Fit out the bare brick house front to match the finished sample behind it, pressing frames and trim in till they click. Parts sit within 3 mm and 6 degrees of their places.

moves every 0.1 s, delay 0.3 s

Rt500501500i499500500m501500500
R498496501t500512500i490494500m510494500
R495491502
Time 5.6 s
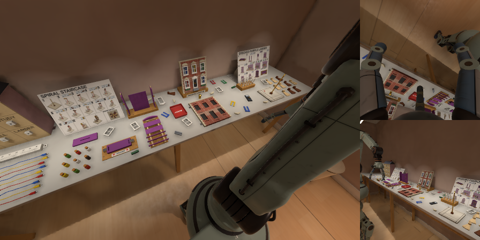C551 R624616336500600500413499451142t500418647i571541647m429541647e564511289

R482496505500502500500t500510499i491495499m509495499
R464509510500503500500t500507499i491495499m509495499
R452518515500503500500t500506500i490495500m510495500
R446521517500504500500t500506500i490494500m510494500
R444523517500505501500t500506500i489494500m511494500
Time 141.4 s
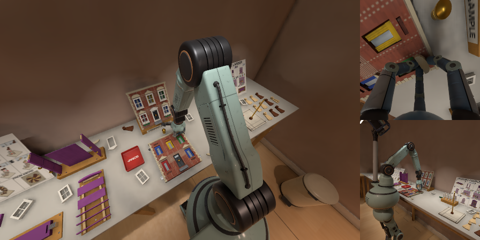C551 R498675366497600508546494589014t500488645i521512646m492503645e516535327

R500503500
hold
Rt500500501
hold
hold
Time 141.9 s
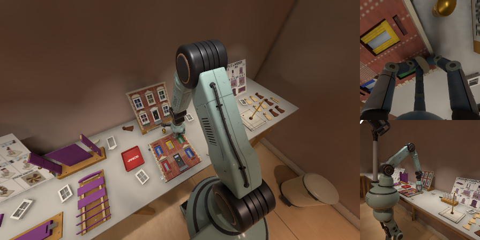C551 R498678366499600508548494588014t500489645i521512646m492503645e515537328

Ri493497497m505501498
R500502500i498499499m502500499
Rt500499500i501500500m499501500
R500500500t500496500i502501500m497502500
R500498500t500494500i504502500m495503500
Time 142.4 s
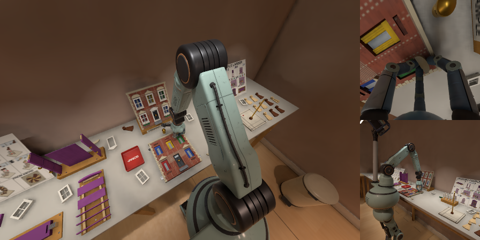C551 R498678366499600508548494588014t500489645i521512646m492503645e515537328

R500495500t500478501i514508500m479513501
R501486501t500479501
R504479504500498500500t500485501i507504500
R517476516499491499500i498499499
R531478530499484498500i495497500m498502500
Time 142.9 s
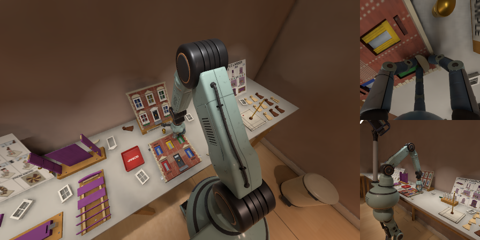C551 R498677366499600508548494588028t500481646i527515647m485507646e515536327

R540486539499479498500i496498500
R544497542498476498500
R545502543498475498500
R545502543499475498500
R545502542499476498500
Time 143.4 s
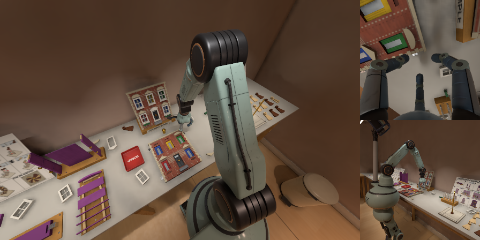C551 R510666377499600506528494596053t500466647i531518647m470517646e525532327

R545502543499476498500
R545503543499475499500
R545503543499475499500
R542502540500477499500
R538502536500479499500
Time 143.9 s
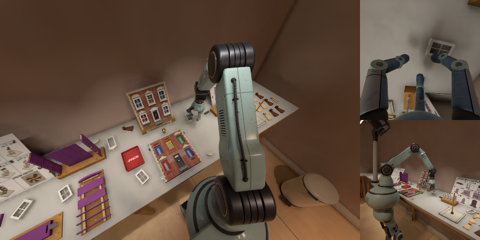C551 R535667401500600502481498598053t500466647i530517647m470517646e538542339

R526505525500486499500
R514508514500492499500
R505506505
hold
hold
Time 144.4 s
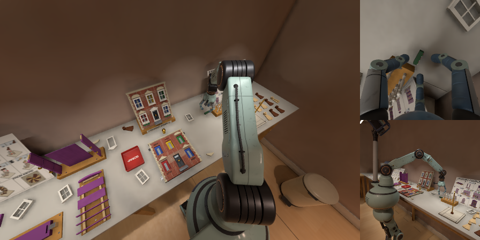C551 R556669421500600500445500583053t500466647i530517647m470517646e549558349

R499506500t500505500i496498500m504498500
R498514500501501500500
R498520500t500505500i496498500m504498500
R499522500t500505500i496497500m504498500
R499517500t500505500i496497500m504498500
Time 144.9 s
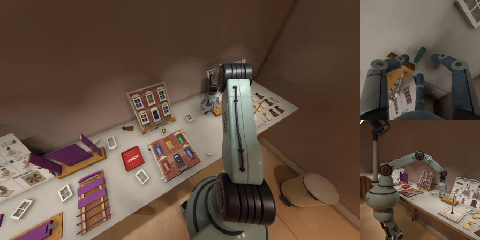C551 R557671422500600500442500582052t500467647i530517647m471517646e550560350

R499510501t500505500i496497500m504498500
Rt500505500i495498500m504498500
R500501500t500505500i495498500m504497500
Rt500505500i495498500m504497500
Rt500505500i496497500m504497500
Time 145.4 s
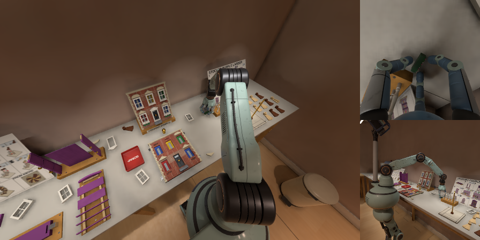C551 R557680422500600501443500582036t500475647i523513647m477514646e550566352

Rt500505500i496497500m504498500
Rt500505500i496497500m504498500
Rt500500499i495497500m505498500
Rt500499500i500500499m505497500
Rm505496499
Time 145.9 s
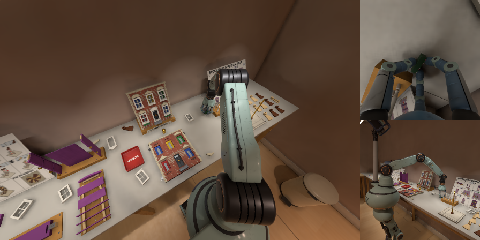C551 R557681422500600501443500582023t500482647i517510647m482510647e550566352

Rt500501500m505496500
R500499500t500503499i498499500m502498499
R500494500t500507497i493496498m505497497
R500487498t500508497i492495497m506496496
R498477492500501500500
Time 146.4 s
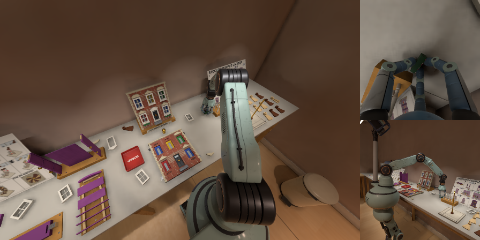C551 R557681422500600501443500582019t500481647i516510646m488508647e550566352

R496471483500502500500t500507497i497496498m504494497
R493474469500504500500t500506497i500497499
R490482457499506500500m502494498
R489488455499506500500
R490493460499505500500
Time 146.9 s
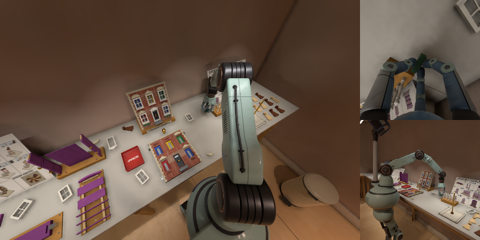C551 R556671418500600501444499583012t500483647i510508645m491508646e549557348

R493498472499503500500
R496501483499502501500i500496500m501494498
R498502493
hold
hold
